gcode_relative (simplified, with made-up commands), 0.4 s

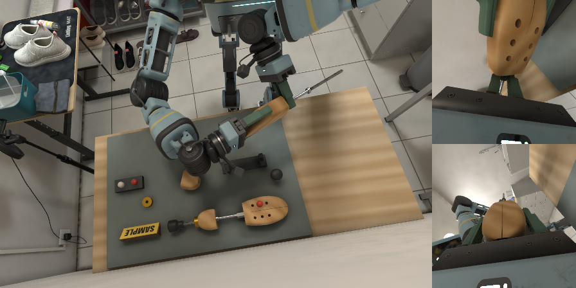R 502 -27 184, -47 88 -1, -5 -4 -100, 77. L 465 41 183, 69 37 -62, -55 -29 -79, 15. Base. Camera 793 -101 787, -35 -8 -93, 4 99 -10

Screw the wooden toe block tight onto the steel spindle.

T1 G91 G1 X-0.8 Y0.2 Z-0.2 A-22.2 B34.7 C-7.4 S67.6
T2 G91 G1 X0.2 Y0.4 Z-0.1 A-0.1 B0.0 C0.1 S0.0
